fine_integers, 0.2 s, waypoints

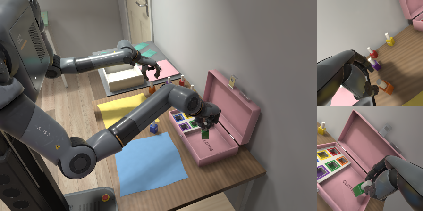R 649 -92 163, 7 3 -100, 92 39 8, 5, tips 16 33 123, 25 60 125, 6 50 124, -13 41 58. L 522 396 100, 8 0 -100, -98 -19 -8, 36, tips 17 -20 123, 26 -73 124, 6 -73 125, -13 -40 66. Base. Camera 378 -701 793, 12 77 -63, 98 -19 -5
64907,-9190,16270,17106,25779,1016,510,1596,3335,12296,2463,5956,12480,560,5034,12363,-1335,4094,5810,52210,39584,9966,-23774,19691,-953,3567,1699,-2048,12319,2588,-7270,12440,560,-7259,12454,-1314,-4050,6631,0,0,0

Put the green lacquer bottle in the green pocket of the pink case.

65314,-2820,16354,15331,27013,1126,0,1796,4135,12096,2357,5188,12261,560,5158,12416,-1324,4116,5782,52224,39573,9953,-23773,19694,-957,3623,1708,-2089,12307,2562,-7294,12442,560,-7280,12460,-1315,-4049,6642,0,0,-1
